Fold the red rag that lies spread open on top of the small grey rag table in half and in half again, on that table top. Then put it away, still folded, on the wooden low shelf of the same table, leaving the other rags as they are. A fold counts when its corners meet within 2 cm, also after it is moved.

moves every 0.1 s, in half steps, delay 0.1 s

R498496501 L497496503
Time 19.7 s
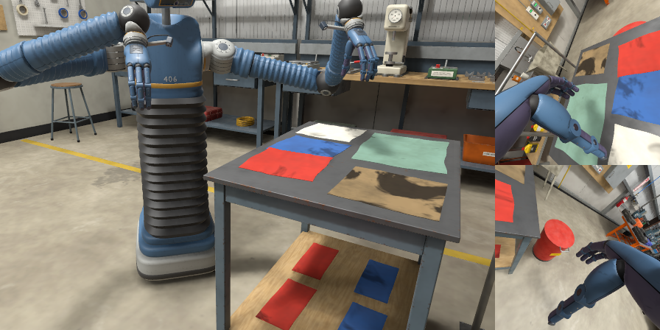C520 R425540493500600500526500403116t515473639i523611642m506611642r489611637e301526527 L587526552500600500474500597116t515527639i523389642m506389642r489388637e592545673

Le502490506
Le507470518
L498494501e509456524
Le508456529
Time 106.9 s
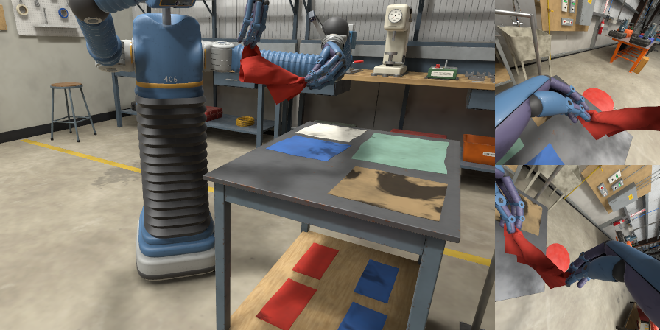C520 R497498487475596487536497407000t514535643i524546644m506546642r489542637e380471533 L537525492429560463449493586000t515467644i523452642m506453643r489458638e590527647

R502470509482496528500 L473514514490510516500
R502478506486498521500 L478508511493508514500
R499484506490498513500 L485504507496504508500
R497490503495498507500 L491502505498502504500
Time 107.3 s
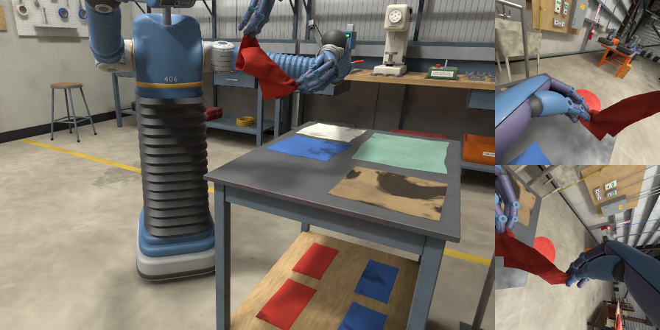C520 R497494488461589478538494408000t514535643i524546644m506546642r489542637e385466537 L533527494422551464454493589000t515467644i523452642m506453643r489458638e591530650

hold
hold
hold
hold
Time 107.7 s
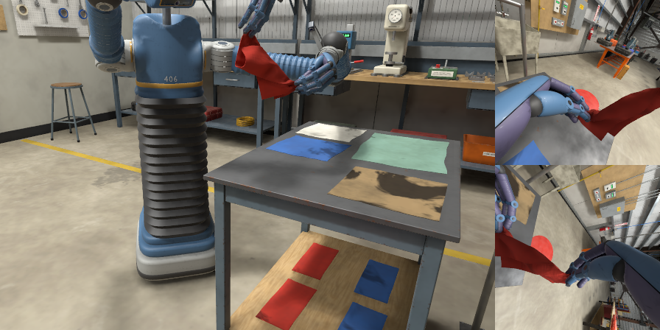C520 R497493488459588476539493408000t514535643i524546644m506546642r489542637e386465538 L532527494421550464455493589000t515467644i523452642m506453643r489458638e591531651

hold
R497496503
hold
hold
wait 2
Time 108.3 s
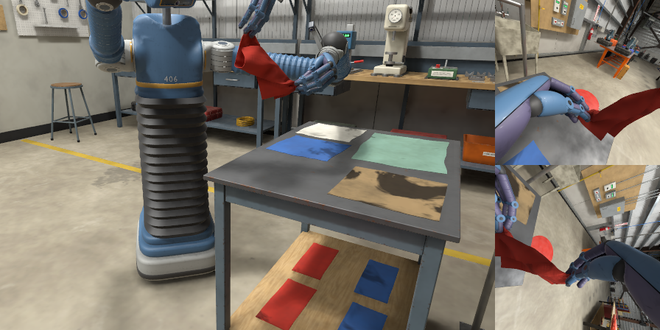C520 R497493488460588476539493408000t514535643i524546644m506546642r489542637e386465538 L532527494421550464455493589000t515467644i523452642m506453643r489458638e591531651

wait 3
L490502500498500504500t501488499i498506498
L482508500496500508500t501483499i498508497m500506497
L473516499493502511500t501483498e498516501
L467522498493502514500t501483498i498509496
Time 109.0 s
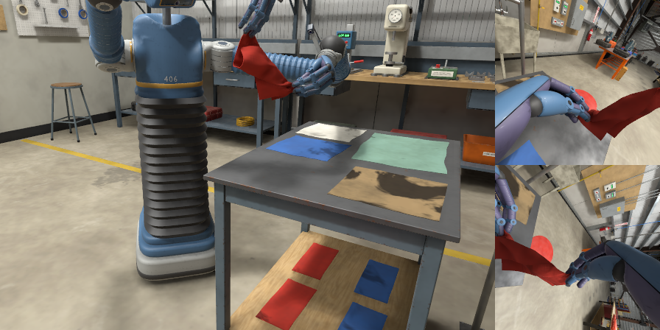C520 R497493488460588476539493408000t514535643i524546644m506546642r489542637e386465538 L530529494419546463455493589000t515466644i523452642m506453643r489458638e591532651

L465524498493502516500
L465524498491502518500m499507497
L473518499493502514500
L480514501495500509500
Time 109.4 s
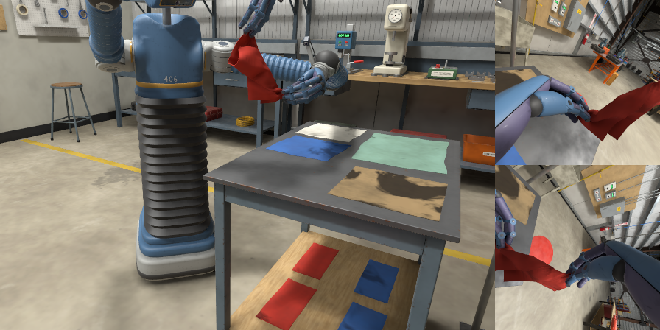C520 R497493488460588476539493408000t514535643i524546644m506546642r489542637e386465538 L523534493414534462458493590000t515466644i523452642m506453643r489458638e590536651

L487504500497500505500t501489500i499504498m500502498r500496500
Lt500501501i500495499m501493499r500488500
Lt500510501i500489500m501488499
Lt500512500i500489500m500488499r500486500
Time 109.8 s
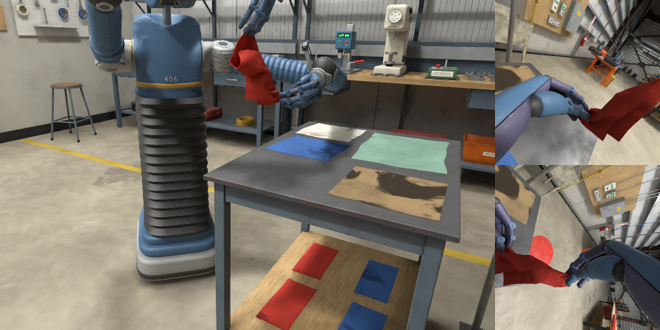C520 R497493488460588476539493408000t514535643i524546644m506546642r489542637e386465538 L521536493413531462458493590002t515466644i523449642m506449642r489450637e590539651

Lt500510500
Lt500503499i500498500m500498500
Lt500501500
L497496503t500503500i500498500m500498500r500497500
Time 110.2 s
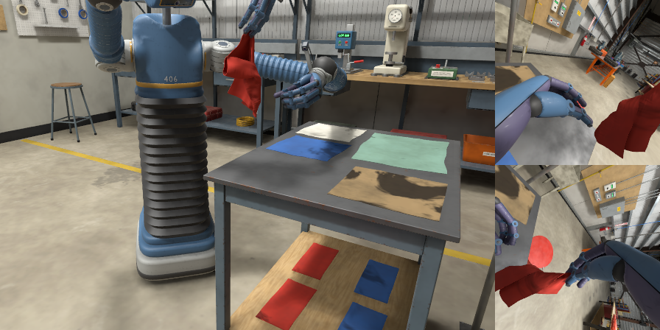C520 R497493488460588476539493408000t514535643i524546644m506546642r489542637e386465538 L521536493413531462458493590022t515476644i523440642m506440642r489439637e590539651

L502504506497502505500t500505500i500496500m500496500r500496500
L510512510490502510500
L520524515485502517500
R498496501 L527530517481502521500e492566528
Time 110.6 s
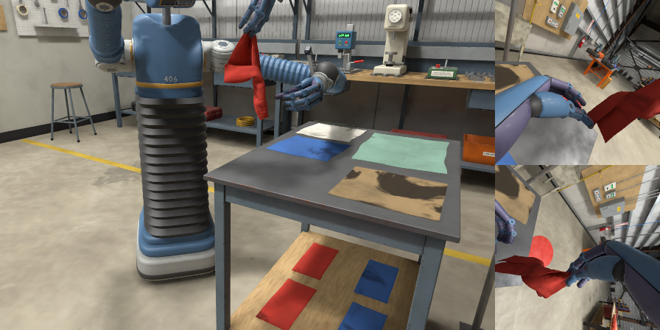C520 R497493488460588476539493408000t514535643i524546644m506546642r489542637e386465538 L524538494410522462460496591030t515481644i523436642m506436642r489436638e590544655

L524528517482502520500e486572521
L517518512489502514500e485568513
L506506508494502508500e487548503
L500500503
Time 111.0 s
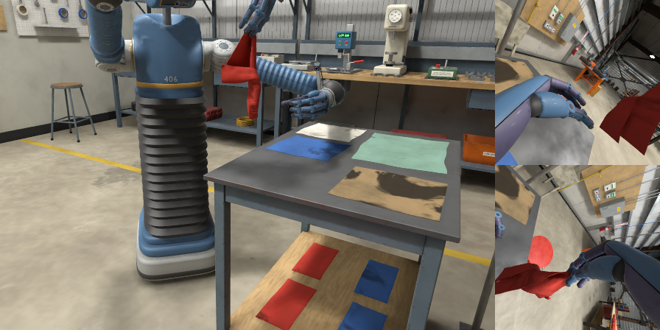C520 R497493488460588476539493408000t514535643i524546644m506546642r489542637e386465538 L528543497408509461461500592030t515481644i523436642m506436642r489435638e588554659

hold
hold
hold
hold
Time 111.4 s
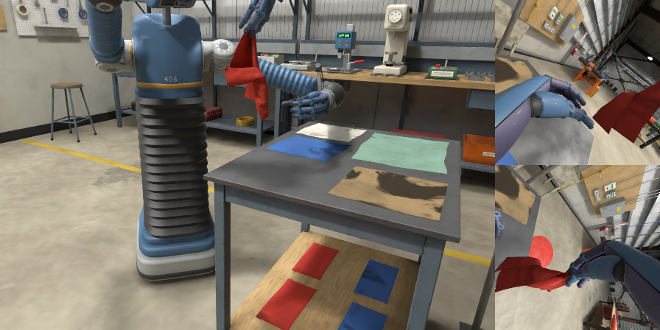C520 R497493488460588476539493408000t514535643i524546644m506546642r489542637e386465538 L528543497408509461461500592030t515481644i523436642m506436642r489435638e588555659

hold
hold
hold
hold
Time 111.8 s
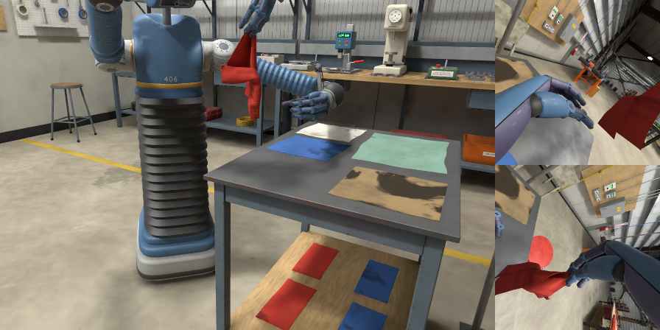C520 R498493488460588476539493408000t514535643i524546644m506546642r489542637e386465538 L528543497408509461461500592030t515481644i523436642m506436642r489435638e588555659

hold
hold
hold
hold
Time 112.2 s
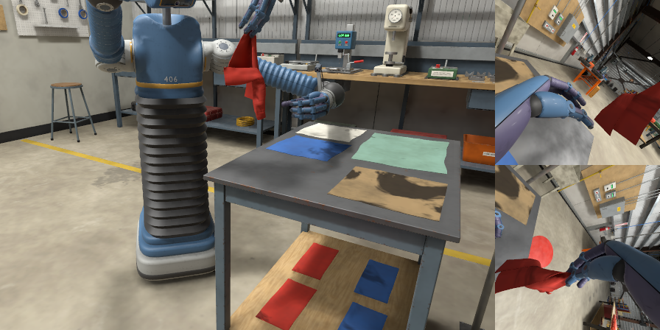C520 R498493488460588476539493408000t514535643i524546644m506546642r489542637e386465538 L528543497408509461461500592030t515481644i523436642m506436642r489435638e588555659

hold
hold
hold
hold
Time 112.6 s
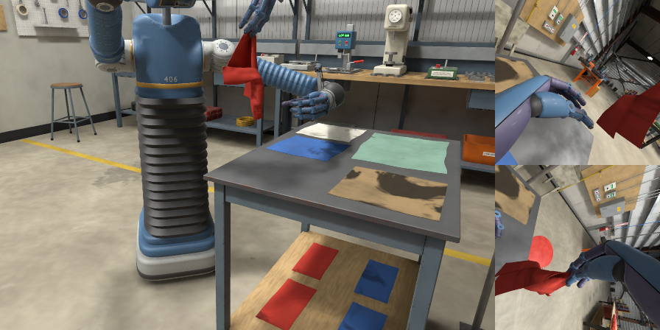C520 R498493488460588476539493408000t514535643i524546644m506546642r489542637e386465538 L528543497408509461461500592030t515481644i523436642m506436642r489435638e588555659

hold
hold
hold
hold
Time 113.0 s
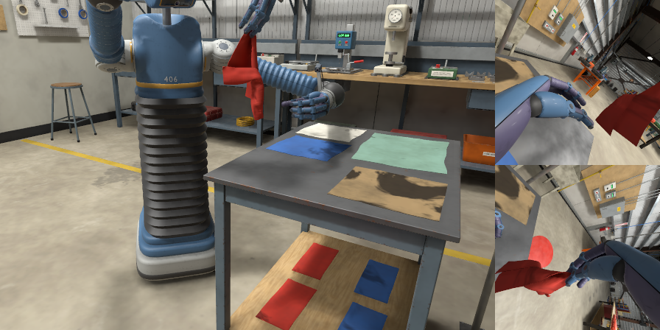C520 R498493488460588476539493408000t514535643i524546644m506546642r489542637e386465538 L528543497408509461461500592030t515481644i523436642m506436642r489435638e588555659

hold
hold
hold
hold
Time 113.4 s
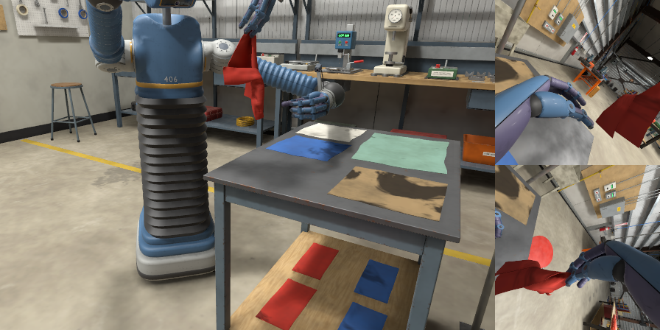C520 R498493488460588476539493408000t514535643i524546644m506546642r489542637e386465538 L528543497408509461461500592030t515481644i523436642m506436642r489435638e588555659

hold
hold
hold
hold
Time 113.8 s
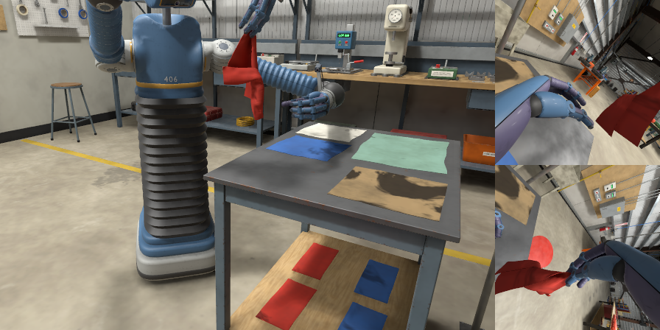C520 R498493488460588476539493408000t514535643i524546644m506546642r489542637e386465538 L528543497408509461461500592030t515481644i523436642m506436642r489435638e588555659

hold
hold
hold
hold
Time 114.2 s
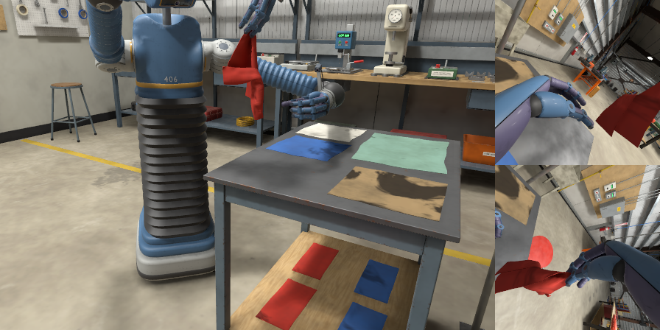C520 R498493488460588476539493408000t514535643i524546644m506546642r489542637e386465538 L528543497408509461461500592030t515481644i523436642m506436642r489435638e588555659

hold
hold
hold
hold
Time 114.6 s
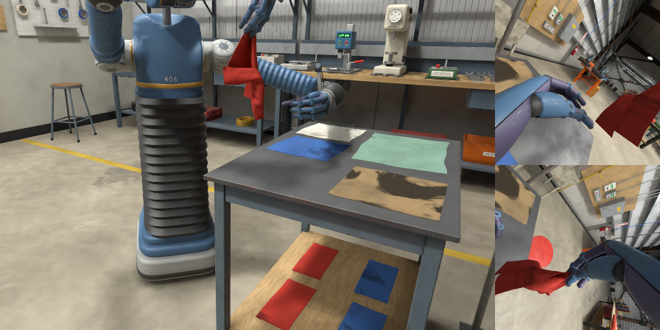C520 R498493488460588476539493408000t514535643i524546644m506546642r489542637e386465538 L528543497408509461461500592030t515481644i523436642m506436642r489435638e588555659

hold
hold
hold
hold
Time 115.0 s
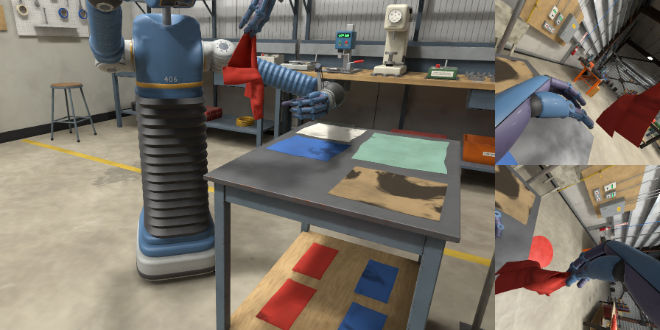C520 R498493488460588476539493408000t514535643i524546644m506546642r489542637e386465538 L528543497408509461461500592030t515481644i523436642m506436642r489435638e588555659

hold
hold
R496496498500506497500 L496496498500498500500t500499500i500501500m500501500r500501500
R499496493501510494500 L499494496502496499500t500497500
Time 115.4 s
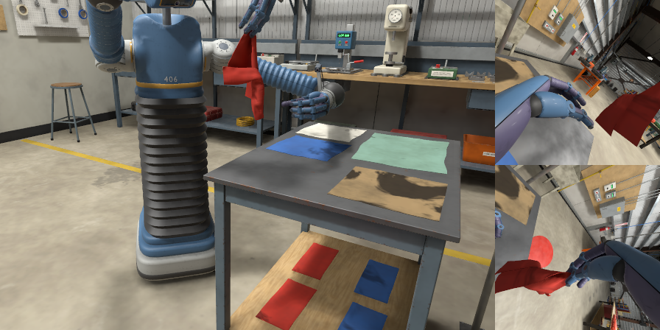C520 R497493488460588476539493408000t514535643i524546644m506546642r489542637e386465538 L528543497408509461461500592030t515481644i523436642m506436642r489435638e588555659

R501498486502518490500 L502492493503496497500t500493500i500503499
R503498482506526488500 L505488493503494497500t500501500i500501500
R504498479506530485500 L504490492503492497500t500502500
R505498478505530483500 L505488491505492496500
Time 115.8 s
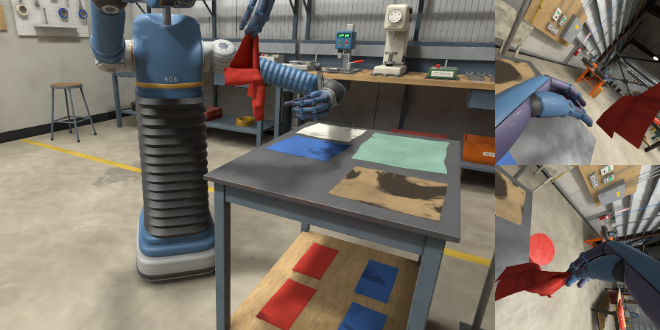C520 R499494484463592485523494403000t514535643i524546644m506546642r489542637e390466539 L529542495410511458458499591025t515478644i523438642m506437642r489436637e589551658

R502496477505530483500 L505488491506492498500
R502498477505532483500 L505486491506492498500
R502498477502532483500e541502518 L504488492505492496500
R502498477502532483500 L505488491505492496500
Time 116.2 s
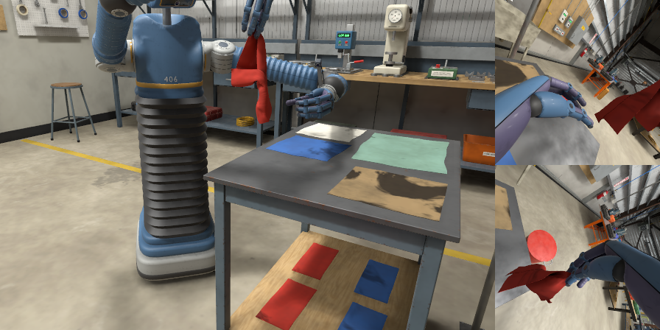C520 R500494480473596496500496400000t514535643i524546644m506546642r489542637e396468540 L531541492413514453453496588027t515480644i523437642m506437642r489436637e590543657

R502496480499530483500 L505488491504492499500
R501500479499532483500 L504488489504492499500
R502500477498532481500 L502490490505492496500e503464487
R502500480498532481500 L502488490505492496500e502466490
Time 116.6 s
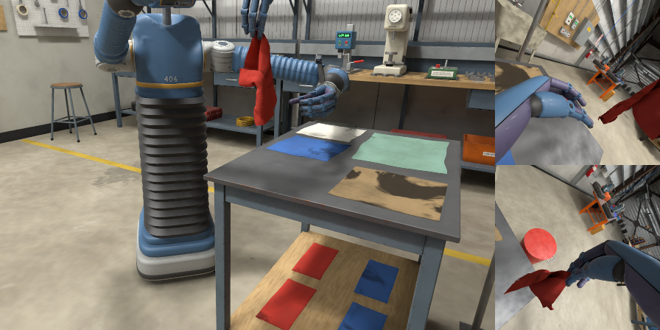C520 R502495475485599501476497403000t514535643i524546644m506546642r489542637e401469542 L533540489416516449448494585027t515480644i523437642m506437642r489436637e591536656

R500498482496530483500 L504486492506492498500
R503498482495530484500 L502488490506492498500
R503498482495532484500 L504490492506492498500
R503500482493532485500 L504490492504492499500
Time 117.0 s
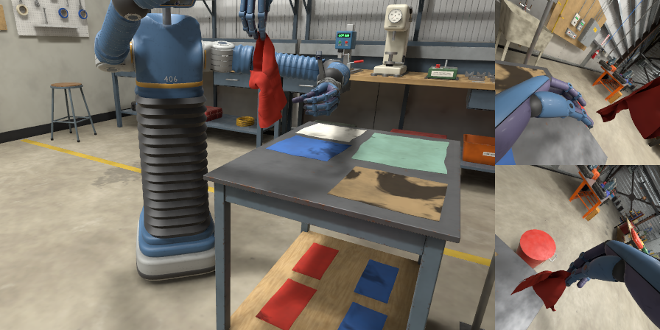C520 R504495470498600500454499411000t514535643i524546644m506546643r489542637e405471544 L535538487419520445443491581027t515480644i523437642m506437642r489436637e592530655

R502498483493532485500 L502488490504492499500
R503500485491532486500 L502488490504492499500
R500498484491530486500 L504490492503492497500
R500500484491528486500 L504490492503492497500e497500487
